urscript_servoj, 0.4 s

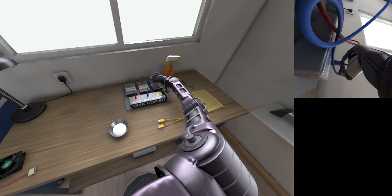R joints 29 51 -9 50 130 -34 -145, 611 -518 63, 82 -40 -41, 54 78 32, 0, tips 12 30 90, 17 42 91, 5 38 53, -8 36 47, -18 35 43. Torso joints 601. Base. Head -39 46. Camera 112 -52 524, 54 -43 -72, -62 -78 0
servoj([0.5115, 0.8892, -0.1592, 0.8753, 2.2632, -0.5854, -2.5231])
rq_move(255)
set_thumb([0.012, 0.030, 0.090])
set_index([0.017, 0.042, 0.091])
set_middle([0.005, 0.038, 0.053])
set_ring([-0.008, 0.036, 0.047])
set_little([-0.018, 0.035, 0.043])
set_torso([0.601])
set_base([0.000, 0.000, 0.0000])
set_head([-0.6738, 0.8013])

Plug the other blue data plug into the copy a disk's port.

servoj([0.5210, 0.8643, -0.1476, 0.8306, 2.2627, -0.6070, -2.5629])
set_thumb([0.015, 0.039, 0.085])
set_index([0.018, 0.031, 0.084])
set_middle([0.005, 0.038, 0.052])
set_ring([-0.008, 0.035, 0.047])
set_base([0.000, 0.000, -0.0004])
